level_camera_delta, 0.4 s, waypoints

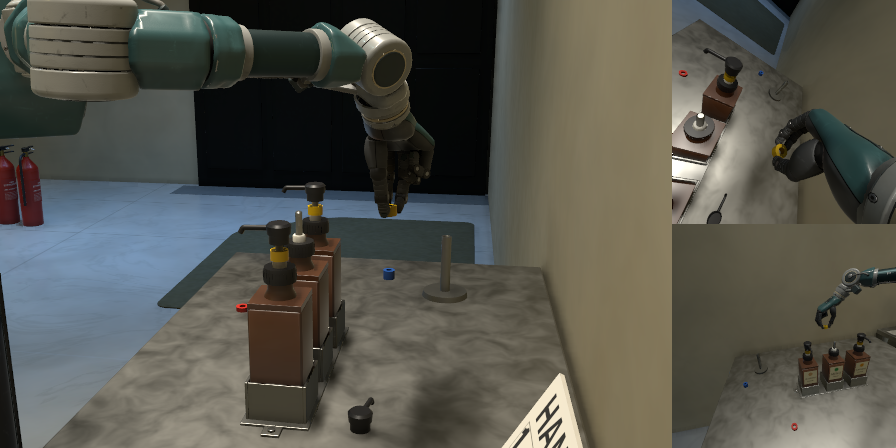R 69 243 981, 0 100 -3, 39 2 92, 15, tips 15 32 124, 24 62 125, 6 62 125, -10 43 56, -22 42 51. Base. Camera 506, 0 27 96, 100 0 0

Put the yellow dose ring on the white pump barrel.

R413459526500468502486t501509497i498495498m500496498r500499500l501500500 B500500500
